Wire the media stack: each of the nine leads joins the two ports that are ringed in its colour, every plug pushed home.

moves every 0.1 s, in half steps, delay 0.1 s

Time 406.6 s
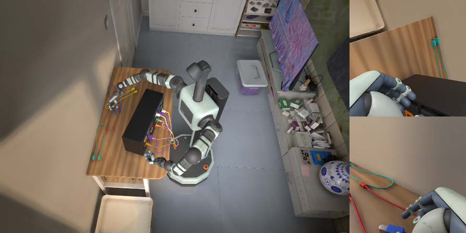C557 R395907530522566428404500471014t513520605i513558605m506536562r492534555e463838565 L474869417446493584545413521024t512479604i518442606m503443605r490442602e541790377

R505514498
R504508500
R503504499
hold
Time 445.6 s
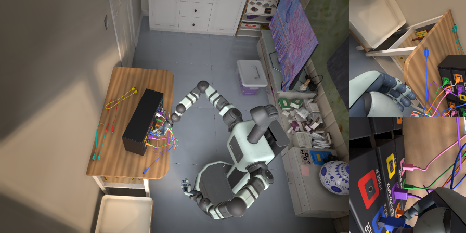C557 R481869455408506461511599489003t511527605i513549606m506537554r492536548e569814519 L537869368471493595549413508024t512479604i518442606m503443605r490442602e590790312

hold
Rt502513496i502487496
Rt502514496i502486495m500500499
Rt503516495i503484494r500500499
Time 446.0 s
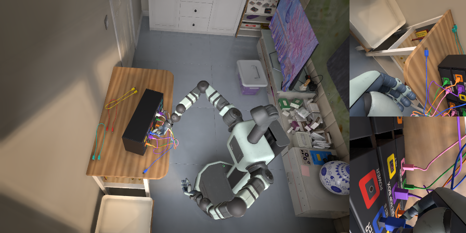C557 R481869455408506461511599489003t511528605i513549606m506537554r492536548e569814519 L537869368471493595549413508024t512479604i518442606m503443605r490442602e590790312

Rt503518494i503482493
Rt503519494i503481493
R497496501
R495496502
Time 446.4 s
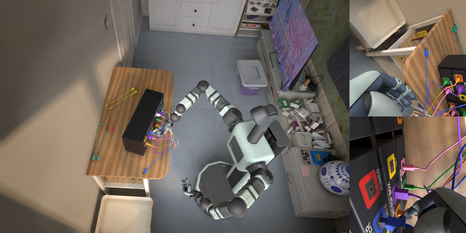C557 R481869455408506461511599489002t511529605i517549607m506537553r492536547e569814519 L537869368471493595549413508024t512479604i518442606m503443605r490442602e590790312

R493496501
R490492503
R488490504
R485490505
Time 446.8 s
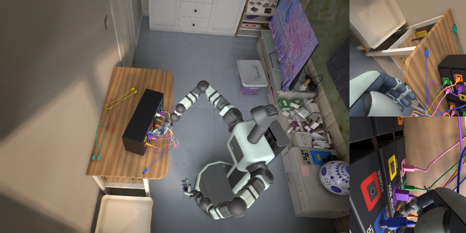C557 R481869456408507461512599489000t507532604i523547607m506537553r492536547e568814519 L537869368471493595549413508024t512479604i518442606m503443605r490442602e590790312

R483490504
R486490503506502500500
R488488502513502499500
R489488500516500498500
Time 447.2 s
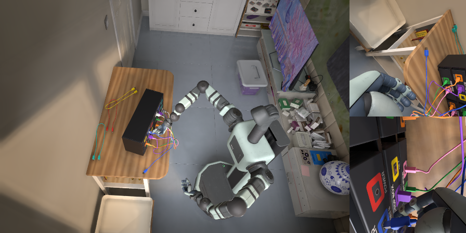C557 R480869457408509461513599492000t506535603i524547607m506537553r492536547e568813518 L537869369471493595549413508024t512479604i518442606m503443605r490442602e590790312

R490490498512500498500
R490492498496502505500
R490494498478502511500
R492496499470500511500
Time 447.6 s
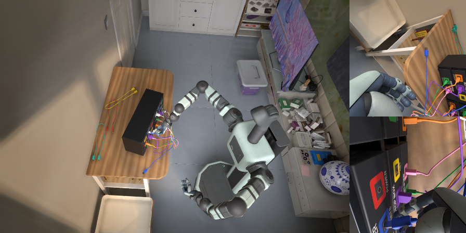C557 R480869457408510462513599494000t505536602i524547607m506537553r492536547e566812517 L537869368471493595549413508024t512479604i518442606m503443605r490442602e590790312

R492496499471500512500
R492492499486500507500
R492490499504500501500
R491488496513500499500
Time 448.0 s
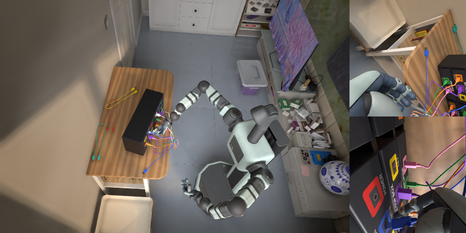C557 R480869457408501460509598480000t504536602i523546606m506537553r492536547e570815520 L537869369471493595549413509024t512479604i518442606m503443605r490442602e590790312

R493488497516500498500
hold
R493490497504502501500
hold
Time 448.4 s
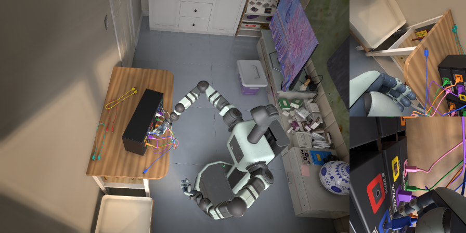C557 R480869457408507461512599488000t504536602i523546606m506537553r492536547e568813519 L537869368471493595549413508024t512479604i518442606m503443605r490442602e590790312

hold
R494492498
R499494497499500502500
R505496498
R510498497500500500500
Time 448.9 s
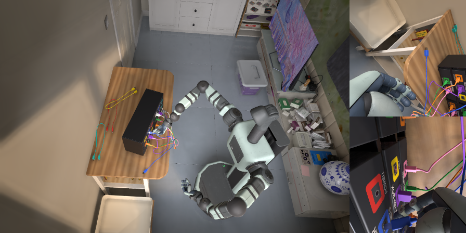C557 R480869457408507461512599489000t504536602i523545606m506537553r492536547e568813519 L537869368471493595549413508024t512479604i518442606m503443605r490442602e590790312

R514498497t510510497i493487494
R517498496t510505499i493491496
Rt510504500i494492497
Ri498489496r500500501
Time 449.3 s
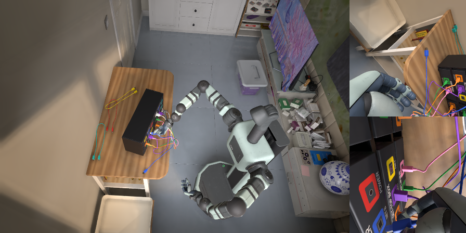C557 R482869456408507461512599489000t501533603i516548607m506537553r492536547e569814519 L537869368471493595549413509024t512479604i518442606m503443605r490442602e590790312

R503500499m500500501
hold
hold
hold
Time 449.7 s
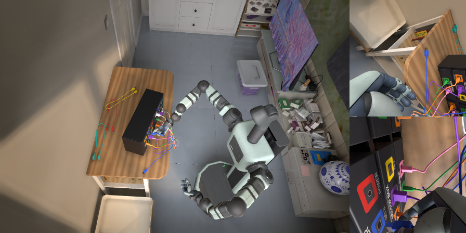C557 R482870456408507461512599489003t509528605i513549607m506537554r492536548e569814519 L537869368471493595549413508024t512479604i518442606m503443605r490442602e590790312

hold
hold
R503496499499506502500
R503496497499512502500
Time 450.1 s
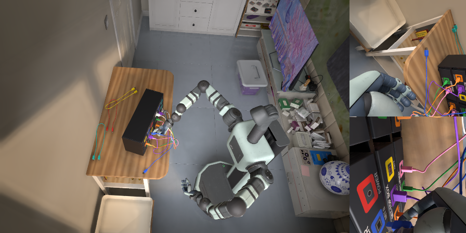C557 R482870456408507462512599489003t509528605i513549607m506537554r492536548e569814520 L537869369471493595549413508024t512479604i518442606m503443605r490442602e590790312

R504498495497518503500
R504498495497524503500
R504498495496528505500
R504496495498528506500
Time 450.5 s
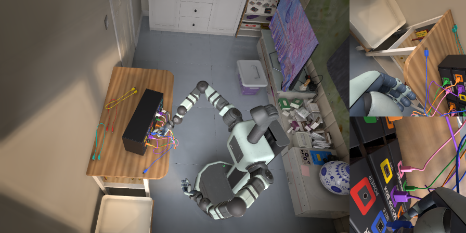C557 R482869456403504476508599485003t509527605i513549607m506537554r492536548e568813518 L537869369471493595549413509024t512479604i518442606m503443605r490442602e590790312

R501498496499524504500
R498498499497518501500
R496498500497512501500
R496498500
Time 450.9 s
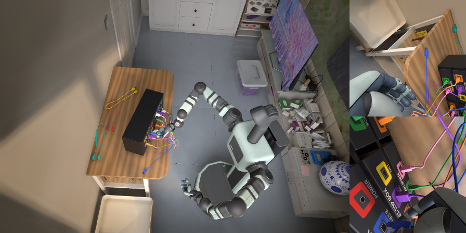C557 R482869456400502492503598482003t509527605i513549607m506537554r492536548e563812514 L537869368471493595549413508024t512479604i518442606m503443605r490442602e590790312

R499498502
hold
hold
hold
R503498499504498501500
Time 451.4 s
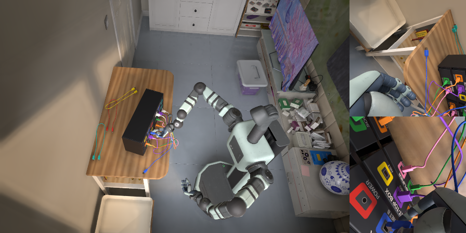C557 R481869457400501493502598482003t509527605i513549607m506537554r492536548e563812514 L537869369471493595549413508024t512479604i518442606m503443605r490442602e590790312

R503498499505498504500
R502498501508498507500
R502500501510498508500
R503500499508498507500
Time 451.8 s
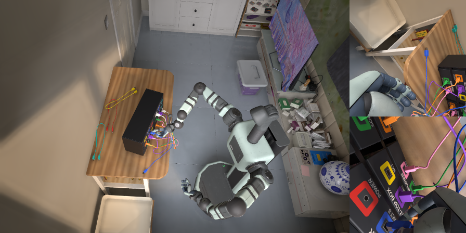C557 R481869457400498492499599486003t509527605i513549607m506537554r492536548e563812514 L537869368471493595549413508024t512479604i518442606m503443605r490442602e590790312

R501500498506498507500
R502500501503498503500
R502498501
hold
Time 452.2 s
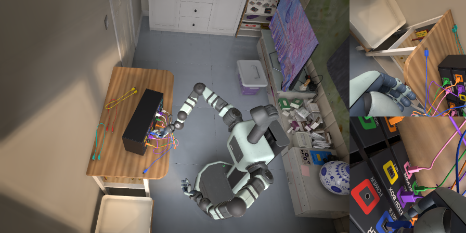C557 R481869457401495490496599490003t509527605i513549607m506537554r492536548e562813513 L537869368471493595549413508024t512479604i518442606m503443605r490442602e590790312

hold
hold
R501498498496498499500
R500498500493496497500
R497498501
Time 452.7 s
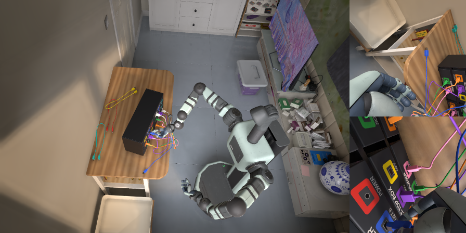C557 R481869456401496489497599488003t509527605i513549607m506537554r492536548e563813514 L537869368471493595549413508024t512479604i518442606m503443605r490442602e590790312

R497498501
R498498499
R498498499
R497498501
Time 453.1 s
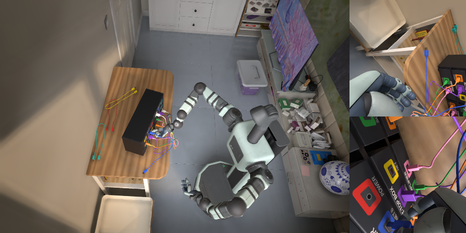C557 R480869457401496489498599486003t509528605i513549607m506537554r492536548e563813514 L537869368471493595549413508024t512479604i518442606m503443605r490442602e590790312

hold
R499498502t504513497i502487496
Rt504514496i502485495
Rt504513497i502487496
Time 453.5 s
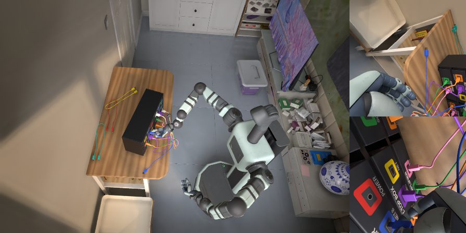C557 R479869457401496489497599486003t509528605i513549607m506537554r492536548e563813514 L537869368471493595549413508024t512479604i518442606m503443605r490442602e590790312

Rt504514496i502485495m500500499
Rt504517495i503483494r500500499
R498498499t504518494i503481493
R497498501t505520493i504480492
R495498502i502479492
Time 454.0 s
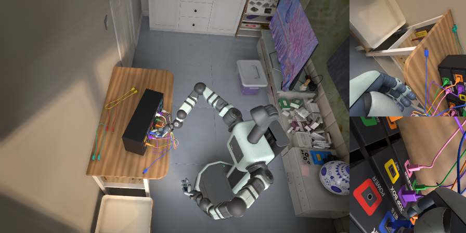C557 R479869457401496489498599486001t509529605i518548607m506537553r492536547e563813514 L537869368471493595549413508024t512479604i518442606m503443605r490442602e590790312

R492496503
R490494503
R488494504
R485492505
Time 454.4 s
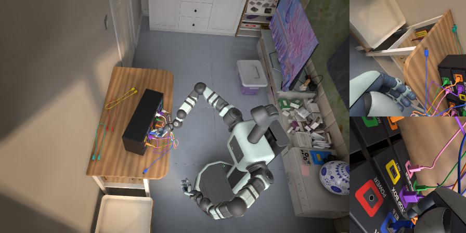C557 R479869457401496488498599486002t507529605i513549607m506537553r492536547e563813514 L537869369471493595549413508024t512479604i518442606m503443605r490442602e590790312

R483492504
R484492502507502499500
R486492503514502497500
R486492503514502497500
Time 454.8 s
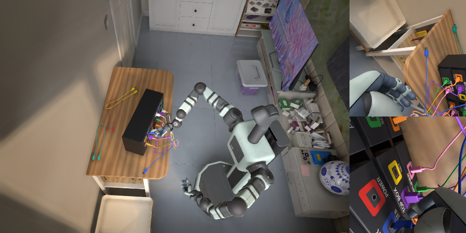C557 R478869458401499488500600492002t508529605i513549607m506537553r492536547e562812512 L537869368471493595549413508024t512479604i518442606m503443605r490442602e590791312

R488492502512502498500
R490494503497502503500
R490496503477500508500
R490496503470500511500
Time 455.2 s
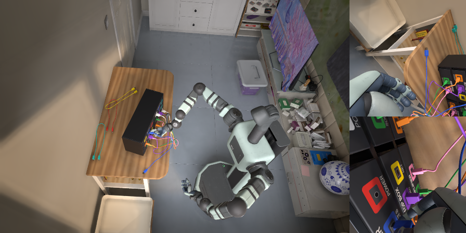C557 R478869458401499488500600492002t509529605i513549607m506537553r492536547e561811512 L537869368471493595549413508024t512479604i518442606m503443605r490442602e590791312

R490496503472502510500
R491494501487502506500
R491492501504500501500
R491492501513500499500
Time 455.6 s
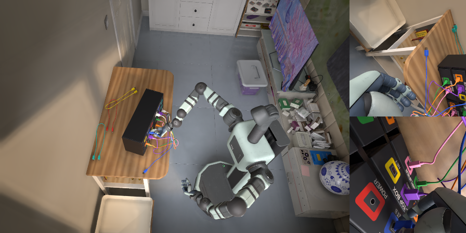C557 R478869458401494489496598479001t507529605i513549607m506537553r492536547e564815515 L537869368471493595549413508024t512479604i518442606m503443605r490442602e590790312

R491492501514502497500
R491492501510502497500
hold
hold
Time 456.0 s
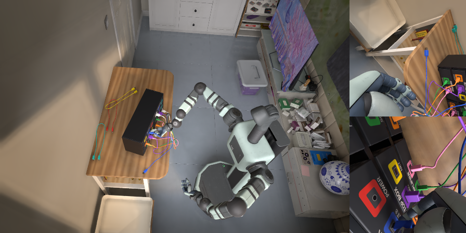C557 R478869458401497488499599486002t508529605i513549607m506537553r492536547e563813514 L537869368471493595549413508024t512479604i518442606m503443605r490442602e590790312

R496492500i504479492
R498492499t506513496i503486495m499500502r500500502
R498494499t505502499i501498498m499500505r500498505
R501494498t505494500i500507499m499501507r500498506
